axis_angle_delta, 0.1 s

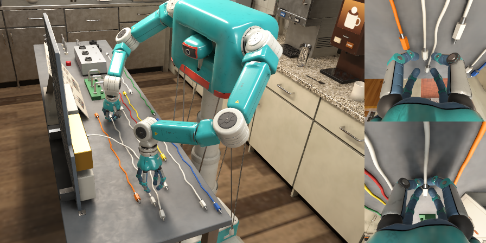R 369 -309 15, -3 -23 -97, 63 -76 17, 18, tips 0 -13 123, 14 0 123, 0 18 123, -17 0 124. L 432 263 63, 2 25 -97, -79 -59 -17, 37, tips 0 25 123, 25 0 123, 0 -25 123, -25 0 123. Base. Camera 837 1052 881, -46 -71 -52, -86 51 6

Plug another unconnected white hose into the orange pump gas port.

right position: -0.1 -0.1 -0.3; rotation: -0.74 0.54 -0.40 0.2; gripper: 0.0; thumb: 0.0 0.7 -0.4; index: -1.2 0.0 -0.6; middle: 0.0 -1.5 -0.6; ring: 1.6 0.0 -0.7
left position: 0.0 0.0 0.0; gripper: 3.7; thumb: 0.0 0.0 0.0; index: -0.1 0.0 0.0; middle: 0.0 0.0 0.0; ring: 0.0 0.0 0.0
base: 0.0 0.0 0.0
